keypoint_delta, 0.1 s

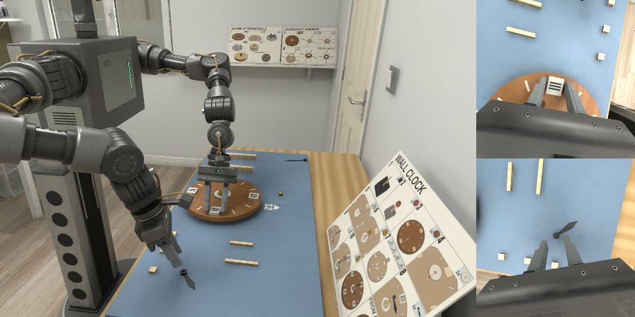R -140 499 582, 33 94 6, 19 0 -98, 32. L -65 507 801, -8 90 -44, -99 0 17, 37. Camera 566, 0 40 92, 100 0 0

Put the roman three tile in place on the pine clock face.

R500500500 L500499500496500500504501499
